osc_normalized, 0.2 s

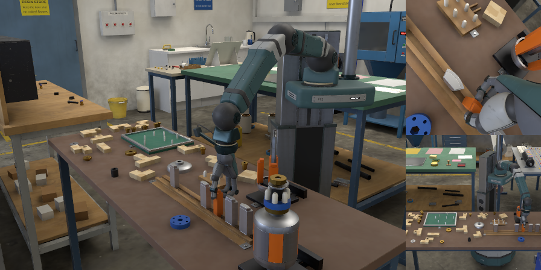R 531 -470 78, 37 -48 -80, -49 63 -60, 14, tips 17 48 121, 24 77 99, 4 78 104. Base. Camera 1526 -570 569, -95 7 -29, 8 100 -2

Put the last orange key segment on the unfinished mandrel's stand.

[0.000, 0.000, 0.000, 0.000, 0.000, 0.000, 0.79, 0.000, 0.000, 0.000, 0.000, 0.000, 0.000, 0.000, 0.000, 0.000, 0.000, 0.000, 0.000]
